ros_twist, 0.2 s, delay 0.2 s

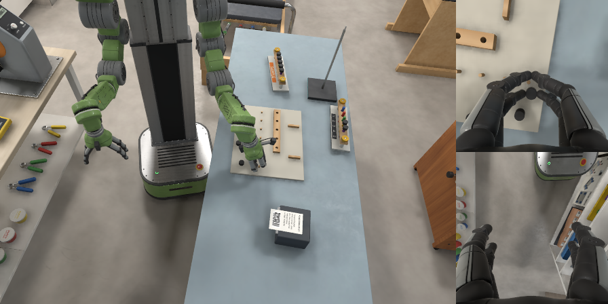R 423 -264 62, 0 0 -100, 0 100 0, 126, tips 18 -74 147, 18 74 147, -18 74 147, -18 -74 147. L 545 326 50, 6 34 -94, 99 -15 1, 0, tips 18 5 146, 18 -8 147, -18 -18 146, -18 16 146. Base. Camera 1224 15 1143, -56 15 -82, 19 98 5

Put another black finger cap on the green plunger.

right_twist: {linear: {x: 0.000, y: 0.000, z: 0.000}, angular: {x: 0.00, y: 0.00, z: 0.00}}
right_gripper: {position: 0.126}
right_thumb: {thumb_x: 0.000, thumb_y: 0.000, thumb_z: 0.000}
right_index: {index_x: 0.000, index_y: 0.000, index_z: 0.000}
right_middle: {middle_x: 0.000, middle_y: 0.000, middle_z: 0.000}
right_ring: {ring_x: 0.000, ring_y: 0.000, ring_z: 0.000}
left_twist: {linear: {x: -0.077, y: 0.201, z: 0.039}, angular: {x: -0.01, y: 0.01, z: 0.41}}
left_gripper: {position: 0.000}
left_thumb: {thumb_x: 0.000, thumb_y: 0.000, thumb_z: 0.000}
left_index: {index_x: 0.000, index_y: 0.000, index_z: 0.000}
left_middle: {middle_x: 0.000, middle_y: 0.000, middle_z: 0.000}
left_ring: {ring_x: 0.000, ring_y: 0.000, ring_z: 0.000}
cmd_vel: {linear: {x: 0.000, y: 0.000}, angular: {z: 0.00}}
